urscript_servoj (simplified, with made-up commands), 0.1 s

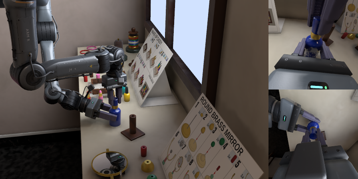R joints -9 5 -30 100 -13 -91 -69, 312 -60 117, -1 0 -100, 92 38 -1, 26. L joints -3 -5 -79 39 62 12 -141, 311 -60 50, 92 -29 -25, -30 -96 0, 50. Torso joints 652. Base. Camera 218 -1304 799, 13 88 -45, 99 -15 -1
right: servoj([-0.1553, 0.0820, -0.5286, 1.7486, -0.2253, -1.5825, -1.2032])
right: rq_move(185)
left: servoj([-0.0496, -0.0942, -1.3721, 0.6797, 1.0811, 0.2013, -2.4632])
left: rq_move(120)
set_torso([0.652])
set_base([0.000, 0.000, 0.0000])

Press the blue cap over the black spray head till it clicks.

right: servoj([-0.1508, 0.0939, -0.5406, 1.7213, -0.2213, -1.5432, -1.1934])
right: rq_move(252)
left: servoj([-0.0490, -0.0859, -1.3782, 0.6989, 1.0815, 0.1892, -2.4734])
left: rq_move(147)
set_torso([0.651])
set_base([0.000, 0.000, 0.0001])
